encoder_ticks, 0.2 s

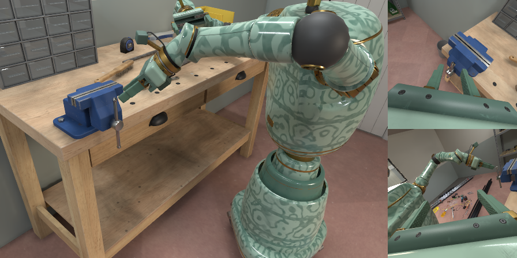R joints 58 59 -30 113 -54 73 -63, 447 -154 1111, -8 99 -7, 96 6 -26, 110. L joints -43 140 55 106 78 -55 -93, 658 193 1025, 74 -10 -66, -14 -99 -1, 40. Torso joints 231. Camera 593 879 1359, -14 -83 -54, -99 12 7
2712,2724,1709,3329,1439,2873,1328,110,1554,3636,2677,3257,2936,1420,985,40,231

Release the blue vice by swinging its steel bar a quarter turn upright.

2713,2724,1708,3328,1438,2873,1329,110,1616,3588,2666,3333,2970,1384,992,40,231
